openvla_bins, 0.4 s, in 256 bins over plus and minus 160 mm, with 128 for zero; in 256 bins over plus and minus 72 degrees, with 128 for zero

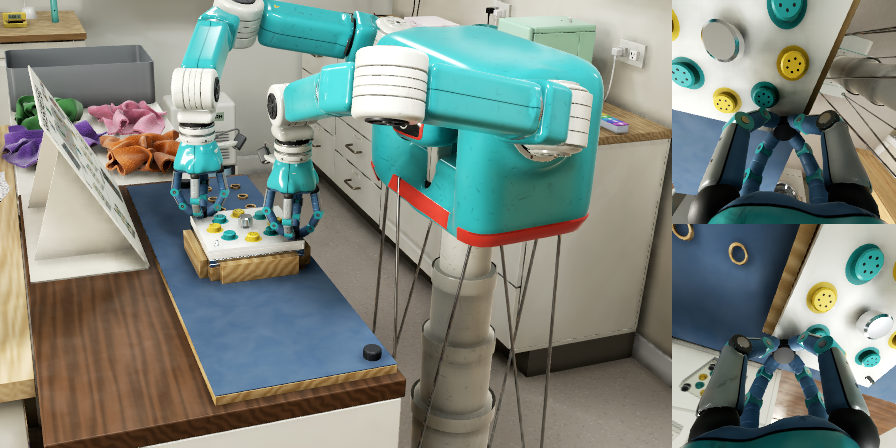R -235 -25 1526, -2 92 39, -4 39 -92, 17, tips 0 -16 122, 15 0 122, 0 15 122, -15 0 122. L -72 10 1456, -3 92 39, 15 -38 91, 17, tips 0 15 121, 15 0 121, 0 -15 121, -15 0 121. Base. Camera 656, 3 -92 -39

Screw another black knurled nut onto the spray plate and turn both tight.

128 128 128 127 202 160 5 128 125 131 133 128 133 128 134 132 123 128 132 128 128 127 125 199 158 3 128 128 128 128 128 128 128 128 128 128 128 128 128 128 128
